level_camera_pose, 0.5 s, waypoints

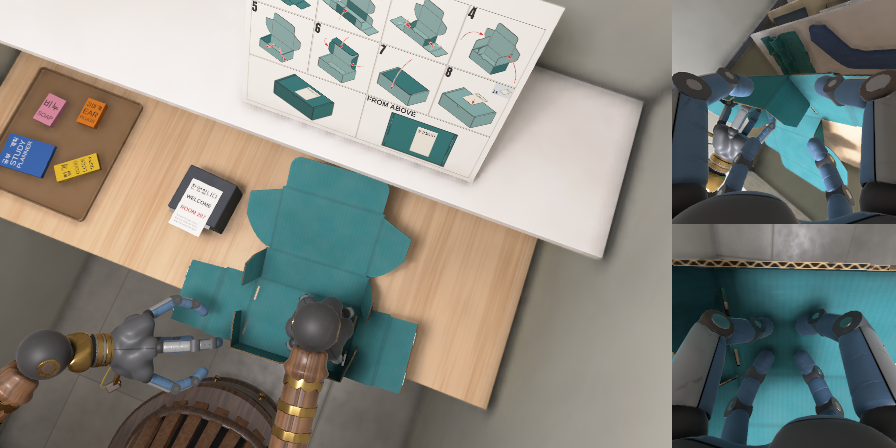R -37 1113 18, 0 100 0, -49 0 87, 44, tips 0 -31 179, 33 0 179, 0 32 179, -32 0 179. L -286 1043 -9, 74 67 7, -68 74 3, 100, tips 0 60 179, 60 0 179, 0 -60 179, -60 0 179. Base. Camera 1134, 0 97 22, 100 0 0
R491778254500600500451500587044t500500500i500500500m500500500r500500500 L429761248574567507432574503100t500500500i500500500m500500500r500500500 B500500500

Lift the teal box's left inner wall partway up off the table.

R491781254500600500451500587047t500499500i498499500m499503501r501501499 L421763254570570514432572484100t500499500i500501501
